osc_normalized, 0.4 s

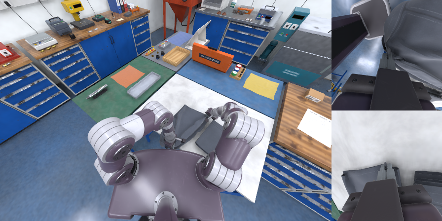R 536 -339 841, 39 13 -91, -52 -78 -34, 6. L 242 -34 859, -14 -15 -98, 90 -43 -7, 3. Base. Camera 12 2 1691, 55 3 -84, 5 -100 0

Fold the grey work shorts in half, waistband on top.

[0.072, -0.047, -0.001, 0.000, 0.000, 0.000, 0.85, 0.069, -0.040, -0.018, 0.000, 0.000, 0.000, 1.00, 0.000, 0.000, 0.000]
